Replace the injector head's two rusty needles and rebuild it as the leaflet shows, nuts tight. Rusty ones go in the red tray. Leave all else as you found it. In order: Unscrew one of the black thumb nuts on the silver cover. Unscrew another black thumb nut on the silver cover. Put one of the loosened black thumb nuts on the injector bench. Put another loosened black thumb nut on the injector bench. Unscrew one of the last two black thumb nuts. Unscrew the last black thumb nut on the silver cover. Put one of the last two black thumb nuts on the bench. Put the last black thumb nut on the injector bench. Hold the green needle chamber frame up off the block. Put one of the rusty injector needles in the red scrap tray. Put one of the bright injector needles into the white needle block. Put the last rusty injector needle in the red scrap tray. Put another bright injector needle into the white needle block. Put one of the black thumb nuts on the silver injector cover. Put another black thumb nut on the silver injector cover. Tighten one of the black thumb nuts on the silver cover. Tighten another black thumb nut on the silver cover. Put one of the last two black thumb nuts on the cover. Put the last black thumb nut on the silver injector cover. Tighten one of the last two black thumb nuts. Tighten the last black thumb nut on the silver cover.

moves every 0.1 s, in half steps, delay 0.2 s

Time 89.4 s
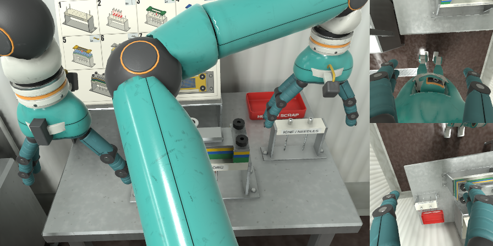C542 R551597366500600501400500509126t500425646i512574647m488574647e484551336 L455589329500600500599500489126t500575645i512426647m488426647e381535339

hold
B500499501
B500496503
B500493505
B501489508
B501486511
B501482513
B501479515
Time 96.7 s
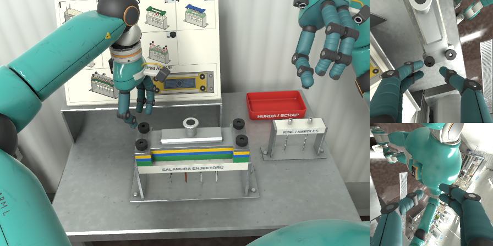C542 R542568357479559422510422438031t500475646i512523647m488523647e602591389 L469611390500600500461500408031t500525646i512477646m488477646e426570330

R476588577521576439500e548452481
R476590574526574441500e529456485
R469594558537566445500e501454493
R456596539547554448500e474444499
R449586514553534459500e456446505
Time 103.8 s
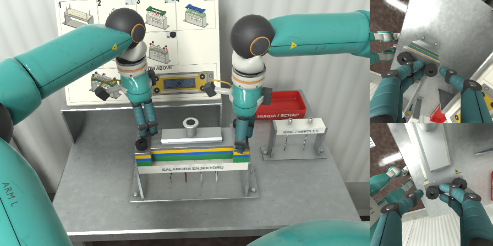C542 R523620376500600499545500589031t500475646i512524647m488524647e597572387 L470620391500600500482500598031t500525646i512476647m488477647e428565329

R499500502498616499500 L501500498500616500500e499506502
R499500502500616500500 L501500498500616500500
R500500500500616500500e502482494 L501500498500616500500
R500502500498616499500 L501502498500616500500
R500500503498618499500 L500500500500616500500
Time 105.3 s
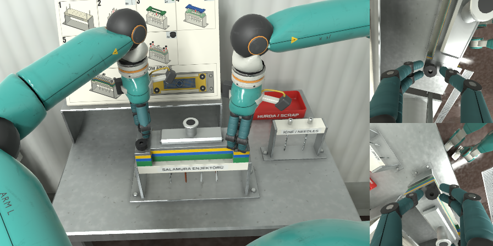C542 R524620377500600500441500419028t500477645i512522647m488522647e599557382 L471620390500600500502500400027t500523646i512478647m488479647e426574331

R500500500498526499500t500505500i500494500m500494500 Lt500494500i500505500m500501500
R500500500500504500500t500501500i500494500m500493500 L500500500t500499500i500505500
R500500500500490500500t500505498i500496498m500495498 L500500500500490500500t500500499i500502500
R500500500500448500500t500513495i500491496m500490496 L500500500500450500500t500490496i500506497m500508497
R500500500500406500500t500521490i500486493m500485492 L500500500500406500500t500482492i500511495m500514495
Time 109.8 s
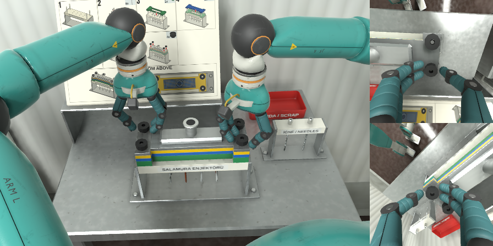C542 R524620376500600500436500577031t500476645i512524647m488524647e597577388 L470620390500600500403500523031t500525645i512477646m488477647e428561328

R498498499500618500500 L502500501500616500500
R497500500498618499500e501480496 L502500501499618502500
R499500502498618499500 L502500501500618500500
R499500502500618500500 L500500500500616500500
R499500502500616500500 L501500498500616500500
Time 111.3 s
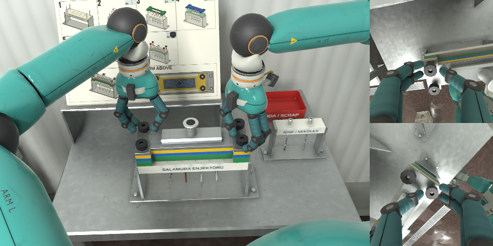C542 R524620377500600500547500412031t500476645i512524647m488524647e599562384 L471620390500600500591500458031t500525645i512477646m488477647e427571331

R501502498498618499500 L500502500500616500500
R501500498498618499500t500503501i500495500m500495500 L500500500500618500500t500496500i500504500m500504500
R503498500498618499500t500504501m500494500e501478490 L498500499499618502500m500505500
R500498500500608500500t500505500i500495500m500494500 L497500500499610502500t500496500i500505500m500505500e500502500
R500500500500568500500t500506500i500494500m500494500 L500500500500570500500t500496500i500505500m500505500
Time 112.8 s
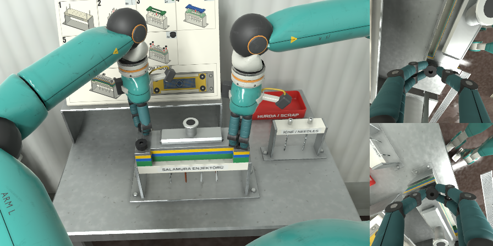C542 R524620377500600500488500401015t500483645i512516646m488515646e599561383 L471620390500600500550500413016t500517645i512486646m488483646e427573331

R498498499500384500500 L500498500502384501500
R500498497502384501500 L500498500502384501500
R500498497502384501500e502512504 L500498500501382498500
R500498497500382500500 L500498500501382498500
R501500498500382500500 L501498498500384500500
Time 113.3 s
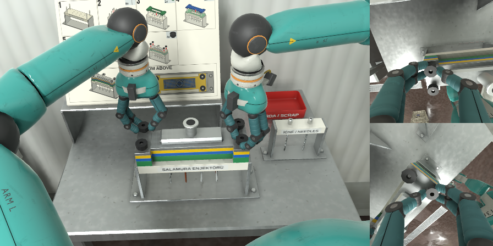C542 R523620377500600500583500445015t500483645i512516646m488515646e598566385 L471620391500600500600500507016t500517645i512486646m488484646e427569330

R501498498500382503500 L501498498500382500500e504482498
R501498498500384503500e502510504 L500498500500384500500
R501498498500384500500 L501498498500384500500
R501498498500384500500 L501498498500384500500
R501500498502382501500 L501498498500382500500
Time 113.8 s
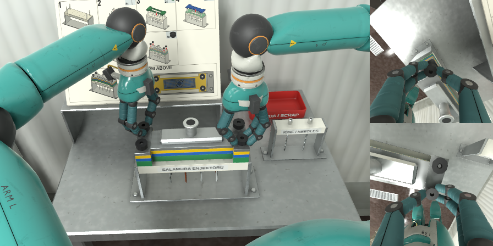C542 R523620377500600500587500550015t500483645i512516646m488515646e598570387 L470620391500600500538500592016t500517645i512486646m488484646e427566329

R501500498500384503500 L501498498500384500500
R503498500500382500500e500512503 L501498498500382500500e505482497
R503498500500382500500 L500498500500382500500
R503500500500384500500 L500498500500384500500
R502500501499384502500 L500498500500384500500
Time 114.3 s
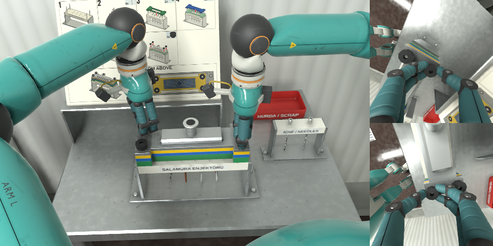C542 R524620377500600500493500600015t500483645i512516646m488515646e597575388 L470620390500600500434500575016t500517645i512486646m488484646e428562328

R502498501499382502500e499512502 L500498500502382501500e508480497
R502498501502382501500 L501498498502382501500
R500500500502384501500 L500498500500384500500
R500500500500390500500t500516493i500488495m500488495 L500498500500390500500t500485494i500510496m500513496
R500498500500430500500t500506498i500496499m500496499 L500498500500430500500t500495498i500504499m500504499
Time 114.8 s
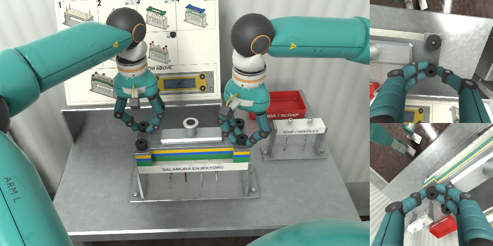C542 R524619377500600500408500538015t500483645i512516646m488515646e596580389 L470620390500600500403500475016t500517645i512486646m488484646e430558327

R500500500500474500500t500499500i500501500m500501500 L500498500500474500500t500501500i500499500m500499500
Rt500498500i500502500m500502500 Lt500502500i500498500m500498500
Rt500497500i500503500m500503500 Lt500503500i500497500m500497500
Rt500496500i500504500m500504500 Lt500504500i500496500m500496500
Rt500495500i500506500m500507500 Lt500504500i500493500m500496500
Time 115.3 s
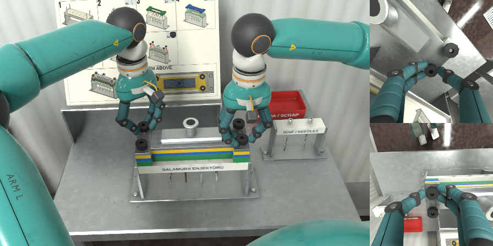C542 R524619377500600500400500496020t500480646i512518647m488517647e596581389 L470619390500600500423500437021t500520645i512484646m488481647e430556327

Ri500504500
Rm500503500
R500500500500508500500 L500500500500508500500
R500498500500550500500e504488498 L500500500500550500500m500499500
R501498498498594499500 L500500500500594500500e494510500
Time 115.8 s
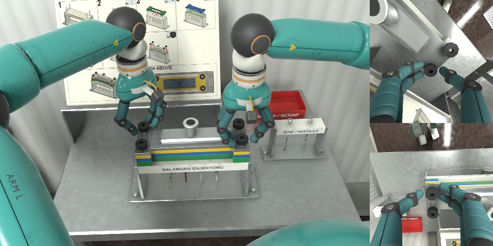C542 R524620377500600500400500498031t500475646i512523647m488524647e596581389 L470619390500600500422500437030t500524645i512477646m488477647e430556327

R500500497498612499500 L499502502500612500500
R498500499500616500500 L499500502500616500500
R498500499501618498500e503482497 L500502500500618500500
R498498499500618500500 L502500501500618500500
R500500500500616500500e507480495 L502500501500616500500
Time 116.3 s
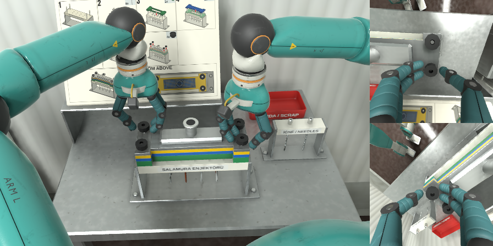C542 R524620376500600500437500578031t500475646i512523647m488524647e597576388 L470619390500600500403500524031t500524645i512476646m488476647e429561328

R499500502498618499500 L502500501500618500500
R497500500498616499500 L502500501500616500500
R498500499500616500500 L500502500499616502500
R500500500500616500500e505476494 L500500500500618500500e499508504
R500500500498616499500 L500500500500618500500
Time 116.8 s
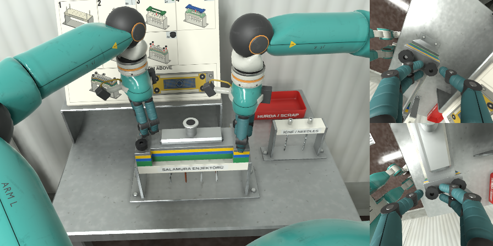C542 R523619376500600500542500591031t500475646i512523647m488524647e597572387 L471619391500600500478500598031t500524645i512476646m488476647e428565329

R499498502500618500500 L501500498500618500500
R499500502500616500500 L503500500500616500500
R500500503498616499500 L503500500500616500500
R500500503498616499500e501478493 L501500498500616500500
R500500500501618498500 L501500498500618500500
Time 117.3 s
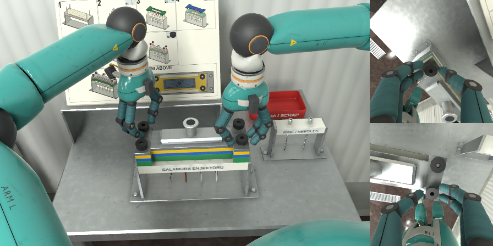C542 R523619377500600500600500503031t500475646i512523647m488524647e598568386 L471619391500600500578500563031t500524645i512476646m488476647e427568330

R500500500501618498500 L498500499500618500500e497508500
R500500500500616500500 L498500499500616500500
R502500501498618499500 L498500499500618500500
R502498501498616499500e504480493 L500500500500618500500
R500500500500618500500 L500500500500618500500
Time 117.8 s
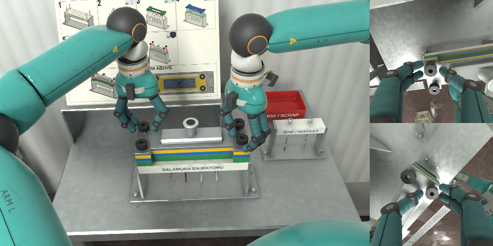C542 R523620377500600500547500412031t500475646i512523647m488524647e598563384 L471619390500600500591500458031t500524645i512476646m488476647e426571331

R501500498500616500500 L498500499500616500500
R501500498498616499500t500505500i500496500m500495500 L498502499500616500500t500496500i500504500m500505499
R500498500498616499500i500495500e501478490 L500500500500616500500t500495500m500506499e502504501
R500500500500610500500t500505500i500495500m500494500 L500500500499610502500i500504500m500506500
R501500498500570500500t500505500i500495500m500494500 L498498499500570500500t500495500i500505500m500504500
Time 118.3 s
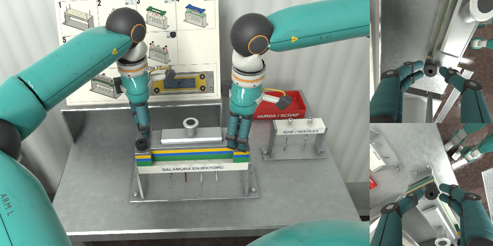C542 R524619377500600500442500419027t500477646i512522647m488521647e599557382 L471619390500600500502500400027t500523645i512478646m488478647e426574331

R501500498500526500500t500501500i500495500m500494500 L500500500500526500500t500501500m500504500
Ri500495500m500499500 L499500502t500501500i500504500m500499500
R500500500500490500500t500502499i500499500m500498499 L500500500500490500500i500505500m500499500
R500500500500448500500t500511496i500495498m500493497 L500500500500448500500t500495498i500502499m500503499
R499500502500406500500t500519493i500489495m500486495 L500500500500406500500t500487496i500508497m500510497
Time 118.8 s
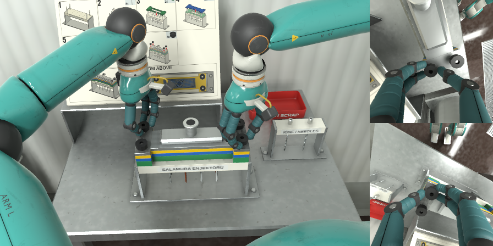C542 R524619377500600500414500449021t500479646i512516647m488517647e599556381 L470619390500600500461500408022t500521646i512483647m488482647e426574331

R499500502500386500500t500524490i500483493m500483493e498512506 L500500500500386500500t500483493i500511495m500514495
R497500500500382500500 L500500500500382500500t500486495
R498500499502382501500 L500500500500382500500t500485494i500511496m500514495e501484496
R498500499502382501500t500521490 L500498500500382500500t500483493i500512495m500516494
R498500499500382500500 L500498500500382500500t500481492i500513495m500517494
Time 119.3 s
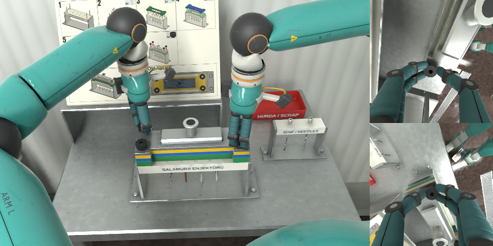C542 R524619377500600500488500401016t500482645i512516646m488515646e599560383 L471619390500600500550500413016t500517645i512485646m488483646e427572331

R498498499500384500500 L500498500500384500500
R498498499500382503500 L500498500500382500500
R500500497500384503500e499516504 L500498500500384500500
R500500497502384501500 L500498500500384500500e501484496
R500498497502382501500 L500498500502382501500
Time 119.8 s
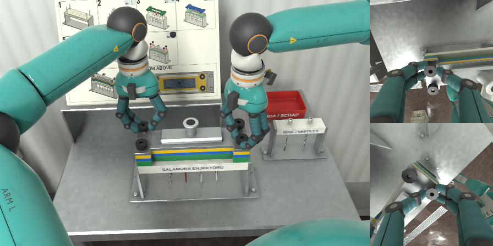C542 R523619377500600500584500445016t500482645i512516646m488515646e598566385 L471619391500600500600500507016t500517645i512485646m488483646e427570331

R500498497500382500500e496514505 L500498500502382501500
R500500497500384500500 L500498500500382500500
R501500498502384501500 L500498497500384500500
R501500498500382503500e497514503 L501498498500384500500
R501500498500382500500 L501498498500382500500
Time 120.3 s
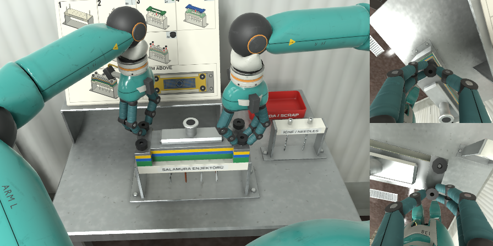C542 R523619377500600500587500550016t500483645i512516646m488515646e597570387 L470619391500600500539500592016t500517645i512485646m488483647e428566330

R501500498500384500500 L501498498500384500500
R503500500499384502500 L501498498500384500500
R503500500499382502500e500514503 L501498498502382501500e504478493
R503500500502382501500 L501498498502382501500
R503500500502384501500 L501498498500384500500
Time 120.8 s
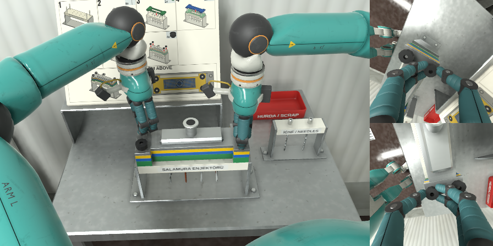C542 R524619377500600500493500600016t500482645i512516646m488515646e597575388 L470619390500600500435500576015t500517645i512486646m488484646e428562328

R502500501500384500500 L500498500500384500500
R502500501500382500500e497514503 L500498500500382500500
R502500501500382500500i500483493m500484494 L500498500500382500500
R502500501500392500500t500516494i500487495m500488496 L500498500500392500500t500486494i500510496m500513495e506478492
R500500500498432499500t500505499i500495499m500496499 L502498501502432501500t500495498i500503499m500505498
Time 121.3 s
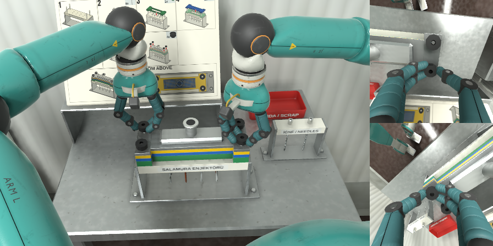C542 R524619377500600500407499537016t500483645i512516646m488515646e596579389 L470619390500600500403500474015t500517645i512486646m488484646e430558328

R500500500500474500500t500499500i500501500m500501500 L500500500502474501500t500501500i500499500m500499500
Rt500498500i500502500m500502500 Lt500502500i500498500m500498500
Rt500497499i500503499m500503499 Lt500503500i500496500m500497500
Rt500496500i500504500m500504500 Lt500504500i500496500m500496500
Rt500495500i500506500m500507500 L500500500t500505500i500493500m500495500
